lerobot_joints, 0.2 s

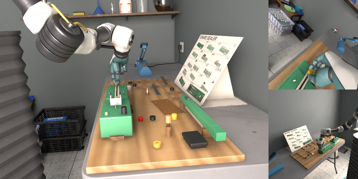R joints -4 41 104 61 -64 -35, 407 -351 89, 0 0 -100, 76 65 0, 10, tips 16 34 124, 24 60 125, 5 59 125, -10 40 59, -21 40 54. Torso joints 397. Base. Camera -435 -810 315, 88 39 -27, 40 -92 -5
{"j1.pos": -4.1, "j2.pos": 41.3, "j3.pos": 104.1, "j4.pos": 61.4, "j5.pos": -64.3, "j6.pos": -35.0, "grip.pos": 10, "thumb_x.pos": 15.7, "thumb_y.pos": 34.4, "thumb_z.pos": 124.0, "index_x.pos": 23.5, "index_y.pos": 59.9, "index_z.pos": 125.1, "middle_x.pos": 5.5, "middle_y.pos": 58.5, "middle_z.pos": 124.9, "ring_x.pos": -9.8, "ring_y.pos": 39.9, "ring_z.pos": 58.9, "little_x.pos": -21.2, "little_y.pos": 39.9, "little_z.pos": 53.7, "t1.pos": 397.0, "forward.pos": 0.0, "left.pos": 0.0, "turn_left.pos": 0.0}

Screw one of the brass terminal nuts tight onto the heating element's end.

{"j1.pos": -7.2, "j2.pos": 39.5, "j3.pos": 107.3, "j4.pos": 51.5, "j5.pos": -60.4, "j6.pos": -20.8, "grip.pos": 0, "thumb_x.pos": 16.7, "thumb_y.pos": 54.7, "thumb_z.pos": 116.6, "index_x.pos": 21.5, "index_y.pos": 48.8, "index_z.pos": 121.0, "middle_x.pos": 5.4, "middle_y.pos": 48.5, "middle_z.pos": 119.9, "ring_x.pos": -9.8, "ring_y.pos": 40.9, "ring_z.pos": 56.9, "little_x.pos": -21.2, "little_y.pos": 40.9, "little_z.pos": 51.7, "t1.pos": 397.0, "forward.pos": 0.1, "left.pos": 0.0, "turn_left.pos": 0.0}
